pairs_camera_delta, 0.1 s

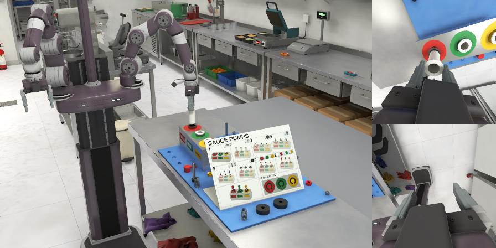R -628 -73 1805, 4 93 37, -92 19 -36, 94. L 30 -94 2289, 5 93 37, -11 37 -92, 46. Base. Camera 1023, -4 -93 -37

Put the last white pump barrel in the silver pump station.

R: position x=+0 y=+0 z=+0 | L: position x=+0 y=+4 z=+3 grip=-3 | base forward=+0 left=+0 turn_left=+0.0
